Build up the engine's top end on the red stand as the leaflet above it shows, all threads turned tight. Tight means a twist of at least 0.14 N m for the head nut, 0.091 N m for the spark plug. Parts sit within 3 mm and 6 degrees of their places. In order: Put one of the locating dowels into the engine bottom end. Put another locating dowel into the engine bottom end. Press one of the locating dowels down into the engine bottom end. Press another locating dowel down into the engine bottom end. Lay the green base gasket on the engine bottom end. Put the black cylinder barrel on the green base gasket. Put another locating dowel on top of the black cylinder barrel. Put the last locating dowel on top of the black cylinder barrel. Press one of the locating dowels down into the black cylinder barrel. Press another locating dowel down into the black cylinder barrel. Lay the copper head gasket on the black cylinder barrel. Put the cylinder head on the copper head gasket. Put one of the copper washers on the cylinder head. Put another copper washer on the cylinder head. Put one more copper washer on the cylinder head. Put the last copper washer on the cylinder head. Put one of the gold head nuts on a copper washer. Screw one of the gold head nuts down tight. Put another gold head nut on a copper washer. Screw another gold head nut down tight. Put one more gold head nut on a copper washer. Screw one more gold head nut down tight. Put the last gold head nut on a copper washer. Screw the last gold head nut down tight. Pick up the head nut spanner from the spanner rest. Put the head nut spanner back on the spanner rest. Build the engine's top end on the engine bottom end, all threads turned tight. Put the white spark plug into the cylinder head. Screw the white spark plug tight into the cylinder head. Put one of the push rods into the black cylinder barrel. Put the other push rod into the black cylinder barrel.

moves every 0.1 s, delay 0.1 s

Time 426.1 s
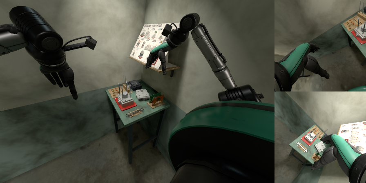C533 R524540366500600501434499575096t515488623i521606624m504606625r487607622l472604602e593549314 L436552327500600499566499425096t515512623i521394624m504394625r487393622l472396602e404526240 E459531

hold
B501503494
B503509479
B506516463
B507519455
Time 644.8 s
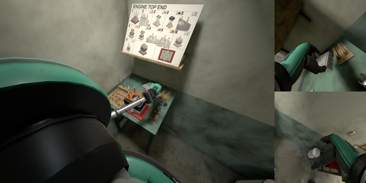C545 R644537223501600500568499573096t515488623i521606624m504606625r487607622l472604602e601550154 L537634379507588548448544427030t515485625i515423626m506457575r490460566l479461559e447602295 E543545

L506506526492495513500t500499500i500500499m500500499r500500501l500500501
L503498529491499514500t500501500i500496500r500500501
L499492533491504514500i499494501m500500501
L495489535491508513500
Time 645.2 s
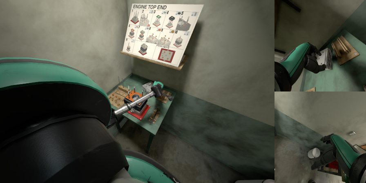C545 R644537223501600500568499573096t515488623i521606624m504606625r487607622l472604602e601550154 L539638388487592537448526419025t515481624i515426625m506457573r490460566l478461560e461599304 E543545

L491489536492511511500
L488491536492513508500
L485495536493515505500
L483498536494516503500
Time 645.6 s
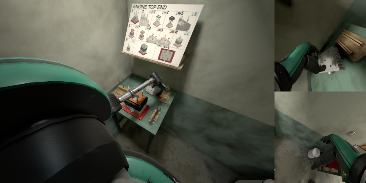C545 R644537223501600500568499573096t515488623i521606624m504606625r487607622l472604602e601550154 L536634402477593529434506425028t515483624i515424626m506457574r490460566l478461560e466590317 E543545

L484503531495515501500
L486507525496513499500
L491510516498509499500
L495510507
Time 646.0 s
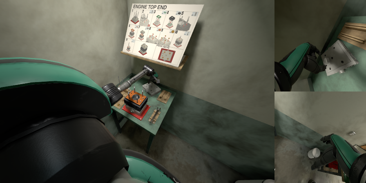C545 R644537223501600500568499573096t515488623i521606624m504606625r487607622l472604602e601550154 L530635415480595526420499440028t515483624i515424626m506457574r490460566l478461560e466581325 E543545

L499507501
hold
hold
hold
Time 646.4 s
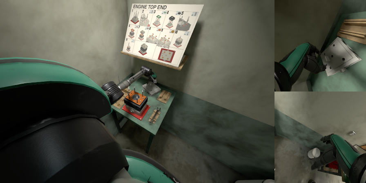C545 R644537223501600500568499573096t515488623i521606624m504606625r487607622l472604602e601550154 L528638417481595526418499443028t515483624i515424626m506457574r490460566l478461560e467580326 E543545

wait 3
L500501500
L500504500
L501507500499500499500
L501510500
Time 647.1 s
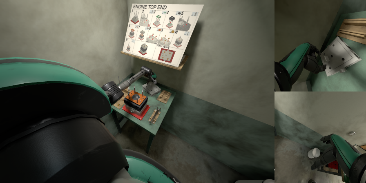C545 R644537223501600500568499573096t515488623i521606624m504606625r487607622l472604602e601550154 L528640417481595526418499443028t515483624i515424626m506457574r490460566l478461560e468580325 E543545

L500511501
L500511501
L500508500
L501505500
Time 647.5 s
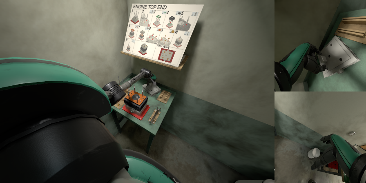C545 R644537223501600500568499573096t515488623i521606624m504606625r487607622l472604602e601550154 L529644417482595525418499443028t515483624i515424626m506457574r490460566l478461560e470580325 E543545

L500502500
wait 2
Lt500496500i500503500
Lt500494500i500505500
Lt500494500i500505500
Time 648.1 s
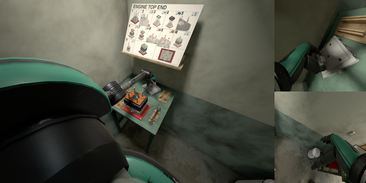C545 R644537223501600500568499573096t515488623i521606624m504606625r487607622l472604602e601550154 L529645417482595525418500443026t515482624i515424626m506457574r490460566l478461560e470580325 E543545

Lt500495500i500506500
Lt500496500i500506500
Lt500496500i500506500
Lt500496500i500506500
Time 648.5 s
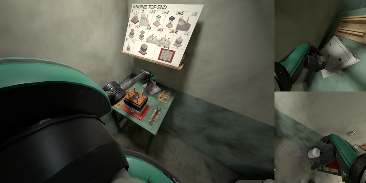C545 R644537223501600500568499573096t515488623i521606624m504606625r487607622l472604602e601550154 L529645417482595525418500443016t515475625i515431626m506457574r490460566l478461560e470580325 E543545

Lt500495500i500506500
Lt500499499i500503499
Lt501487496i502514495m500500499r500500498l501500498
Lt502475491i504525490m500500497r500500497l501500497
